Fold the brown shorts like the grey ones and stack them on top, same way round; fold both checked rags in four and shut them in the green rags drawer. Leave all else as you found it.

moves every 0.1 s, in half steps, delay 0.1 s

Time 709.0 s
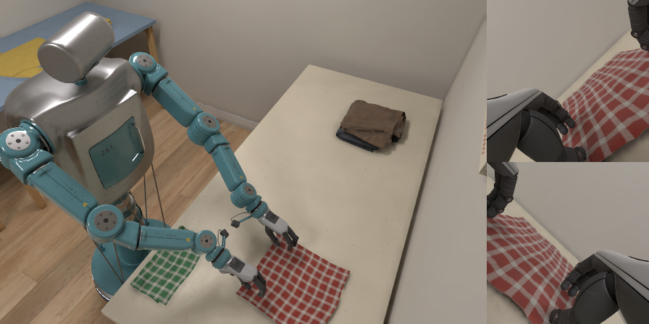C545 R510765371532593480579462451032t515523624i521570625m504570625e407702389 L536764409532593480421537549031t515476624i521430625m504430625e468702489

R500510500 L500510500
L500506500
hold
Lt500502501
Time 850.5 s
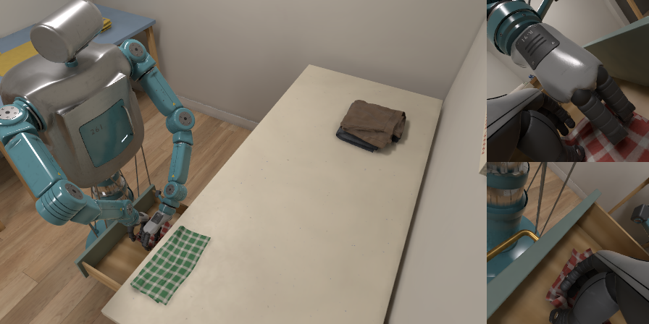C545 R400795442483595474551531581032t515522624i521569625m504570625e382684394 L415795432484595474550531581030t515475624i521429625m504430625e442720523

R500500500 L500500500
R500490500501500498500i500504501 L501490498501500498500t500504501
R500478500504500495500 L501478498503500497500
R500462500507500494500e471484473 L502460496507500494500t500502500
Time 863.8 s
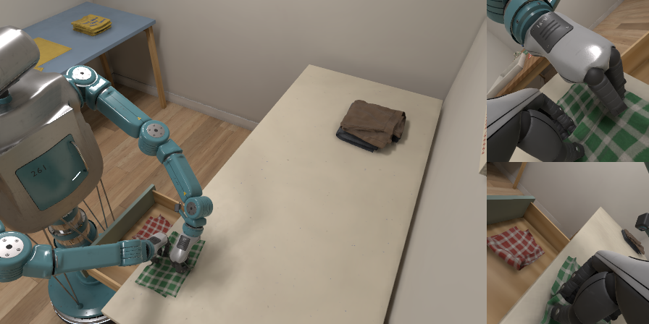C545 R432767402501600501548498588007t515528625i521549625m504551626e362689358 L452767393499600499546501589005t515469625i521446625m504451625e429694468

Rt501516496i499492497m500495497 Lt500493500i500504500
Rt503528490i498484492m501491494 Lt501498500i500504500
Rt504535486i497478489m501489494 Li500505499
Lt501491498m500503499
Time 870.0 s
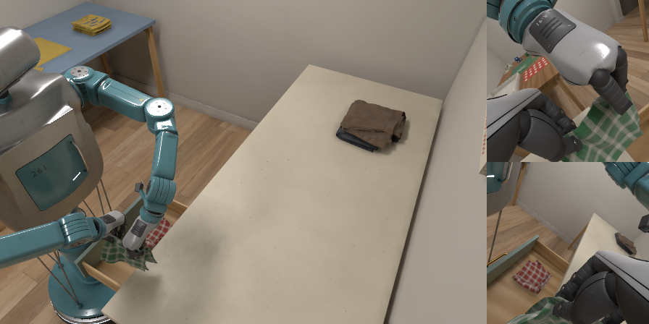C545 R403728396488599508553500585001t514532625i521547625m506549626e340659335 L421731385488599508553500585000t516464625i522450625m504454625e437674470

R458490485508500512500 L458498487508500512500
R460490486508500512500e471500487 L458498487508500512500
R460490486508500512500e470496488 L458500487506500511500
R458492487508500512500 L456502486507500510500
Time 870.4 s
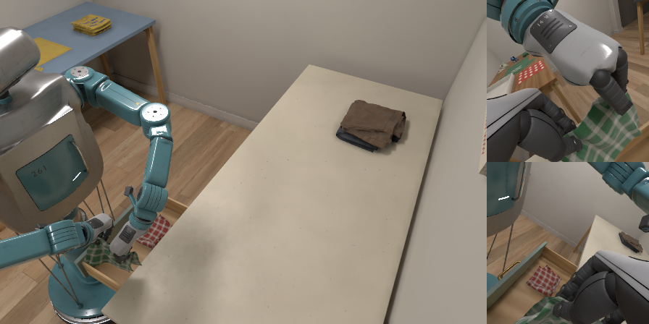C545 R394726393480597513554500584001t514532625i521547625m506549626e333659332 L412731382479597513553500585000t516464625i522450625m504454625e434675465

R458494487506500511500 L455502488505500509500
R458498487505498509500 L455506488505500509500
R459498488507498510500 L459504490507500510500
R458496487507500510500 L457504489507500510500
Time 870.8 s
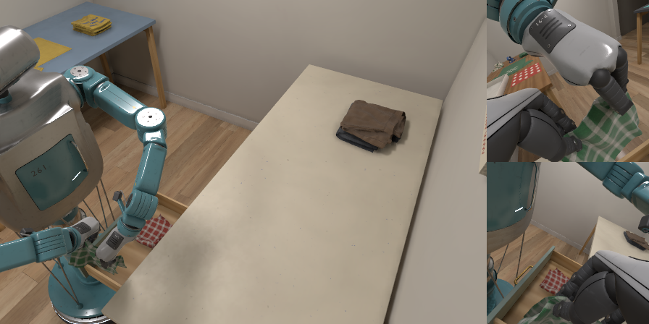C545 R385725391473595517553500585001t514532625i521547625m506549626e326660329 L402731380473595517553500585000t516464625i522450625m504454625e430677461

R458496487507500510500 L457504489505500509500
R459496488505500509500 L455504488505500509500
R460498486504500511500 L457506489505500509500
R460498486505500509500e469498495 L459506490505500509500
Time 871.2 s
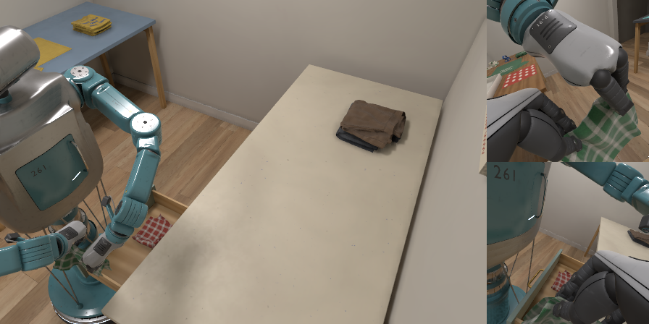C545 R376724388467592521553500585001t514532625i521547625m506549626e319661327 L393732377467592521553500585000t516464625i522450625m504454625e427679457

R467498489506500507500 L465504490506500507500
R477498494504500506500 L475502493504500506500
R486498496 L486500496
hold
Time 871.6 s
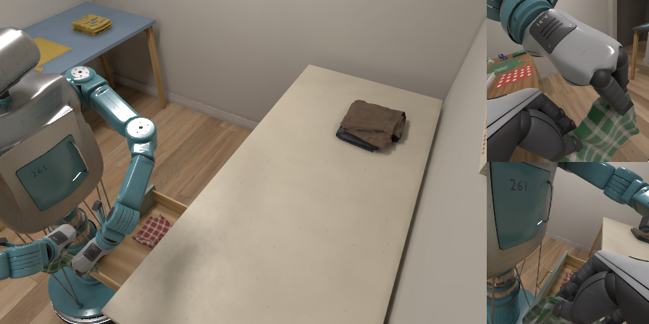C545 R370723386463590523553500585001t514532625i521547625m506549626e314661327 L387733376463590523553500585000t516464625i522450625m504454625e424680454

hold
hold
hold
hold
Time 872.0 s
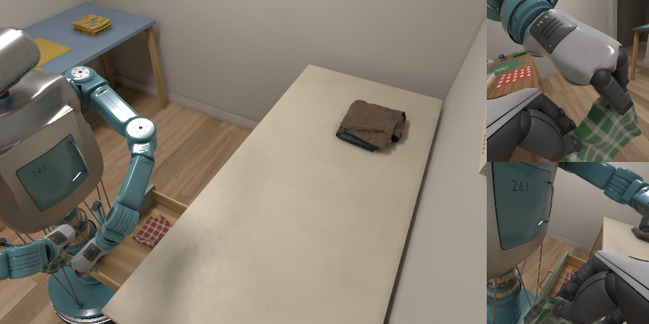C545 R370723386463590523553500585001t514532625i521547625m506549626e314661327 L387733376463590523553500585000t516464625i522450625m504454625e424680454

hold
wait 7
R497508501497500497500 L497504501498500495500
R494516504495500491500 L495510502495500491500
R489526504492500488500 L495514502492500488500
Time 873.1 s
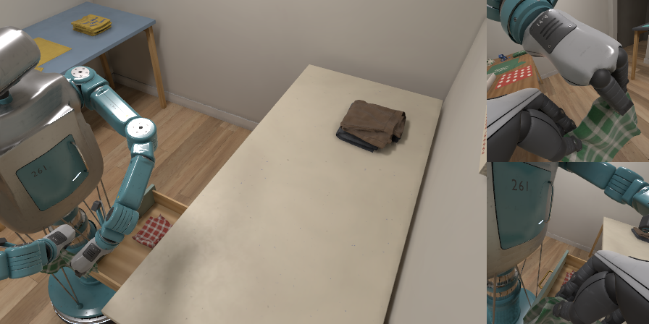C545 R370725387465591522553500585001t514532625i521547625m506549626e313662327 L387733376465591522553500585000t516464625i522450625m504454625e425680455

R487534505490500484500 L493518501490500484500
R487536505489500482500 L490520502489500482500e508500510
R487536505489500482500 L489522504489500482500e508506512
R487538505489500482500 L490522502489500482500e507502510
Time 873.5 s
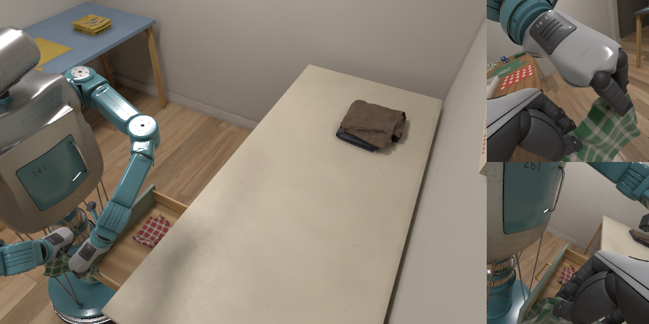C545 R368731387474595516553500585001t514532625i521547625m506549626e310663326 L385737376474595516553500585000t516464625i522450625m504454625e427679456

R487540505489500482500 L492524503488500483500
R489540504490500484500 L493528501490502484500
R491542505491500487500 L495532502491502487500
R494546504493500490500e503508499 L495538502493500490500
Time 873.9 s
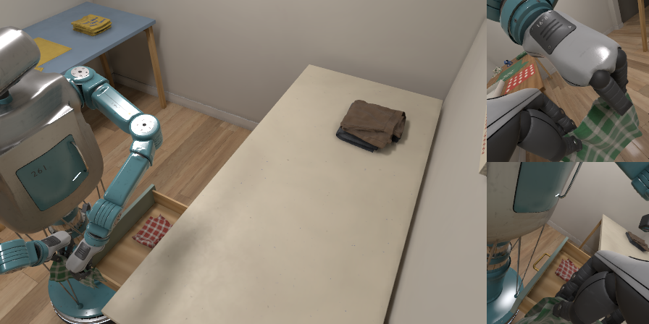C545 R366739388487599508553500585001t514532625i521547625m506549626e306665326 L384743376487599508553500585000t516464625i522450625m504454625e428679457

R494550504495500491500 L497542503495500491500
R497550503495500491500 L497544503495500491500e493522501
R495550502495500491500e502528501 L497544503494500493500e491534505
R496552500494500493500e498536504 L497544503494500493500e490542507
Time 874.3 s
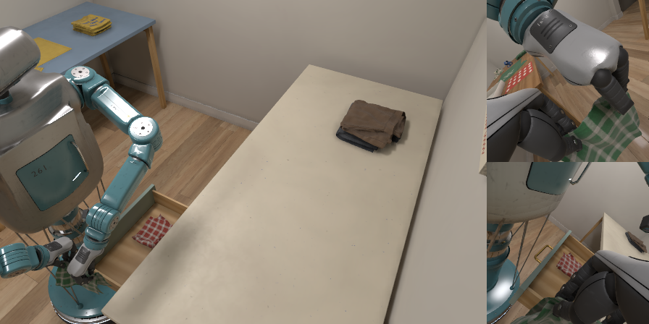C545 R365751388495600504553500585001t514532625i521547625m506549626e307670326 L383752377494600504554500584000t516464625i522450625m504454625e426684458

R497550501494500493500 L497544501495500491500e490544508
R499540502496500494500 L497536501496500494500e490536507
R497530501498500495500 L497526501497500497500e493526506
R498516499 L500512500497500497500e496514505
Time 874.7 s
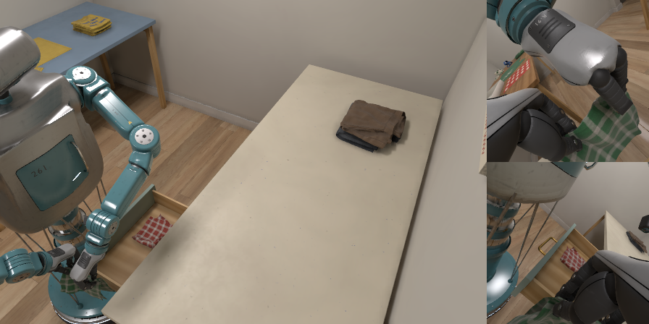C545 R365760389499600501553500585001t514532625i521547625m506549626e308675327 L383760377499600501554500584000t516464625i522450625m504454625e425691459

R500506500498500499500
R500500500
hold
hold
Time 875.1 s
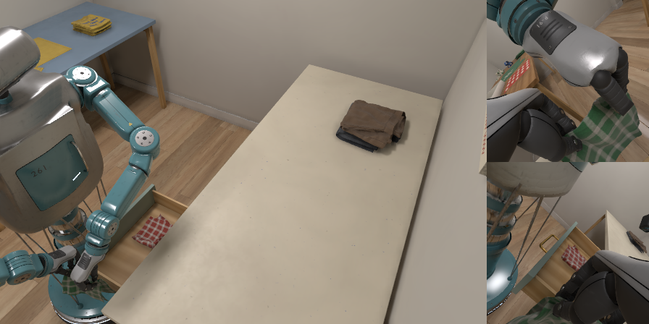C545 R364762389500600500553500585001t514532625i521547625m506549626e308676327 L383762377500600499554500584000t516464625i522450625m504454625e424693459

hold
hold
hold
hold
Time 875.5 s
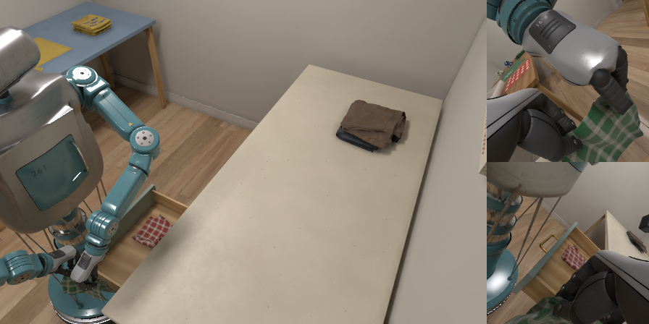C545 R364762389500600500553500585001t514532625i521547625m506549626e308676327 L383762377500600500554500584000t516464625i522450625m504454625e424693459

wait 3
R505504504 L505504504502500501500
R510508511503500499500 L510508511503500499500
R516512518 L516512518
R519514522503500497500 L519516522503500497500
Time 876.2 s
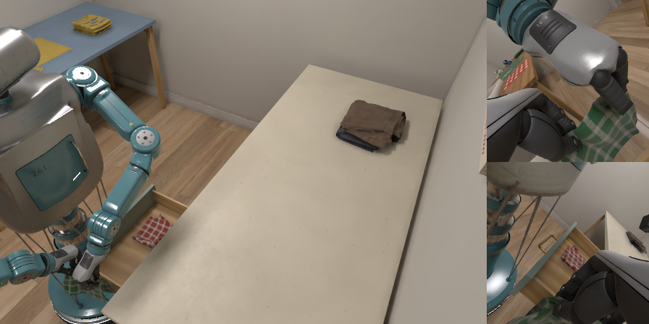C545 R366763390501600501553499585001t514532625i521547625m506549626e309677327 L384763378500600501554499584000t516464625i522450625m504454625e424693460

R520516523 L520518523
R520516523503500497500 L520516523503500497500
R520518523503500497500 L522516523503500497500
R520518523503500497500 L520518523503500497500
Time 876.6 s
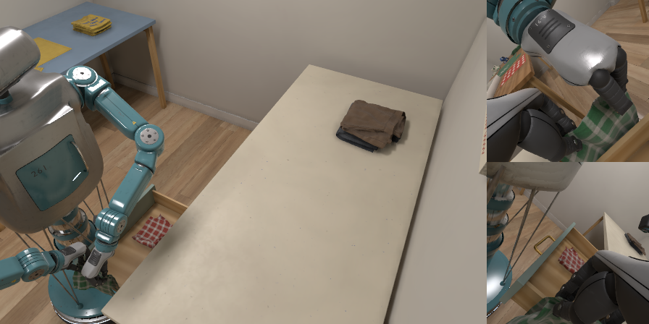C545 R371767396502600504553496585001t514532625i521547625m506549626e316682329 L389767384503600503554496584000t516464625i522450625m504454625e427694465

R519520522503502497500 L519522522505500498500
R516522523503500497500 L517522521
R515524520503500497500 L517524521503500497500
R515524520503500497500 L515526520503500497500
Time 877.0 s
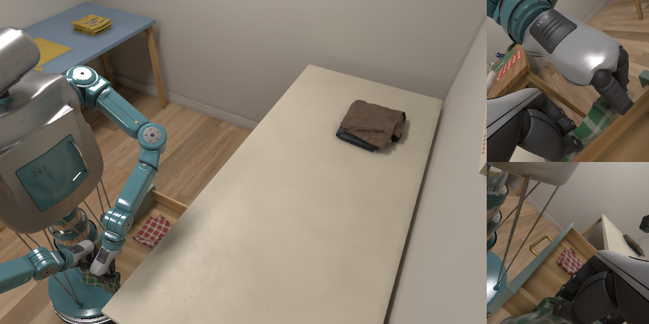C545 R374771400504600506553493585001t514532625i521547625m506549626e320686331 L393771388504600506553493584000t516464625i522450625m504454625e428695467

R515526520503500497500 L515526520503500497500
R513526519503500497500 L515524520503500497500
R513526519503500497500 L515526520503500497500
R513526519 L512526521
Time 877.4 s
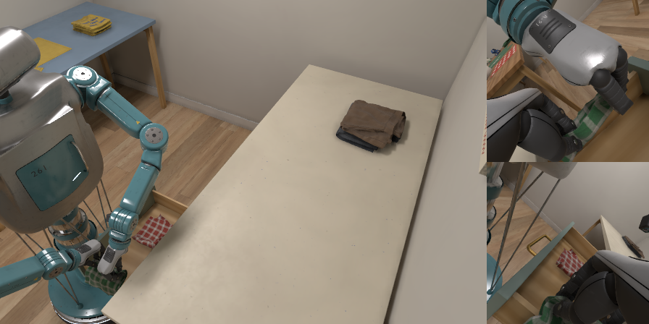C545 R378777405506599509553490584001t514533625i521547625m506549626e324693334 L396777393506599508553490584000t516464625i522450625m504454625e429697470

R513526519503500499500 L512526521503500499500e503504508
R512526521503500497500 L512526521504500500500
R513526519503500497500 L515526520503500497500
R513526519 L514528522503500497500
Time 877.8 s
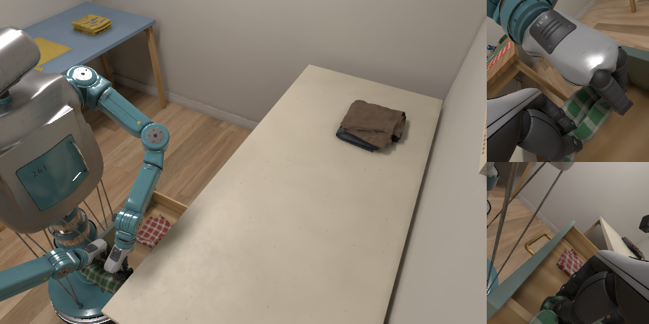C545 R380783409507599511553487584001t514533625i521547625m506549626e328698338 L399783398507599511553487584000t516464625i522450625m504454625e429699472

R514524522503500499500 L514524522
R513524524503500497500 L514522522503500499500
R515522525503500497500 L514522522503500497500
R515520525 L516522523503500497500
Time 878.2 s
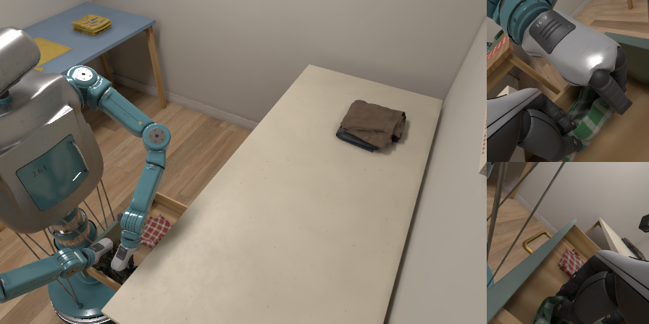C545 R383788414508599513552485584001t514533625i521547625m506549626e332702342 L402788402508599513553485584000t516464625i522450625m504454625e429701475

R516520523503502499500 L517520525
R517518525503500497500 L516518527503500499500
R518514528503500497500 L516516527503500497500
R519512526 L518514528503500497500
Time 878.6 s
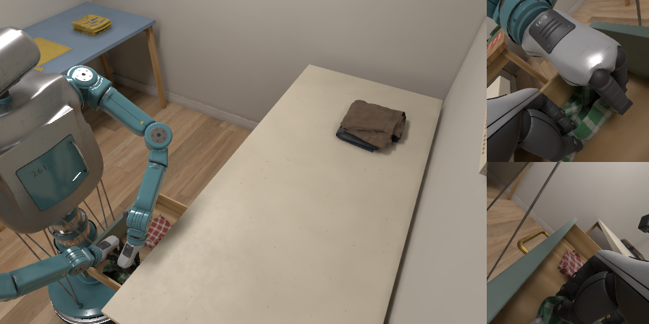C545 R387791419509598515552482584001t514533625i521547625m506549626e334705345 L405791407509599514553483583000t516464625i522450625m504454625e430702478

R519512526501500498500 L518510528503500499500
R518510528502500496500 L518508528503500499500
R517510530503500497500 L518508528503500499500
R518510528 L518510528503500499500e509494515
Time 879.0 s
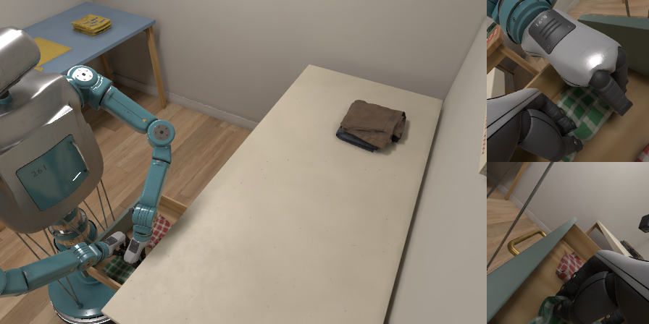C545 R391794426511598517552480583001t514533625i521547625m506549626e338710351 L410794414510598516552480583000t516464625i522450625m504454625e432702483

R516506523 L516508523503500499500
R510504516501500498500 L512506517
R506504507 L505502509
hold
